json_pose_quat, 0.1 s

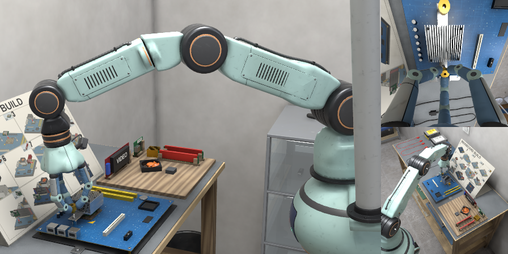R 550 301 73, -13 -3 -99, -82 56 9, 12, tips 0 -13 146, 13 7 146, -13 7 146. Base. Camera 3 1193 605, 27 -91 -32, -96 -28 0
{"arm": {"position": [0.550, 0.301, 0.073], "rotation": [0.062, 0.469, -0.881, -0.019], "gripper": 0.012, "thumb": [0.000, -0.013, 0.146], "index": [0.013, 0.007, 0.146], "middle": [-0.013, 0.007, 0.146]}, "base": [0.000, 0.000, 0.000]}

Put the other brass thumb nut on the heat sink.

{"arm": {"position": [0.549, 0.299, 0.071], "rotation": [0.054, 0.470, -0.881, -0.023], "gripper": 0.000, "thumb": [0.000, -0.003, 0.142], "index": [0.001, 0.000, 0.140], "middle": [-0.001, 0.001, 0.140]}}
